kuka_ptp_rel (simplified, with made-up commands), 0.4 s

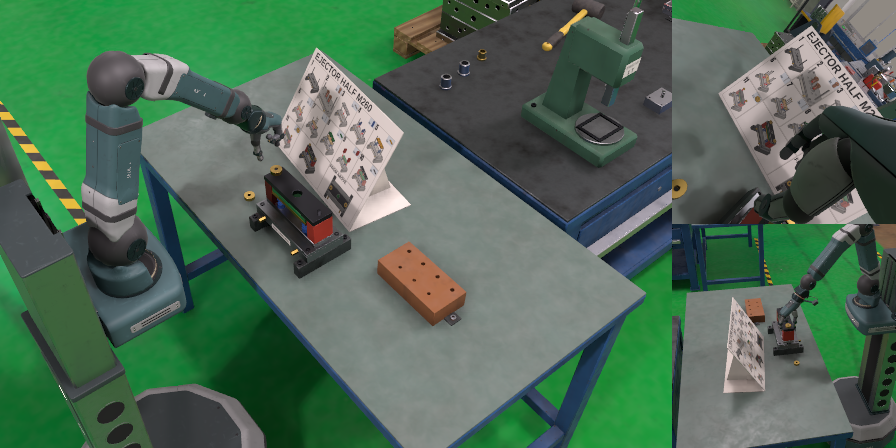R joints -16 9 127 7 0, 514 149 199, 0 0 -100, 96 29 0, 31, tips 15 15 124, 15 79 126, 7 44 74. Torso joints 644. Base. Camera -210 -1077 1411, 42 55 -72, 79 -61 -1

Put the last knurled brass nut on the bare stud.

PTP_REL {A1 -5.81, A2 8.33, A3 3.56, A4 -11.87, A5 0.01}
GRIP(26.8)
SET_thumb({thumb_x -0.2, thumb_y 0.4, thumb_z -0.6})
SET_index({index_x 0.2, index_y -2.9, index_z -0.5})
SET_base({forward 0.1, left 0.0, turn_left -0.04})
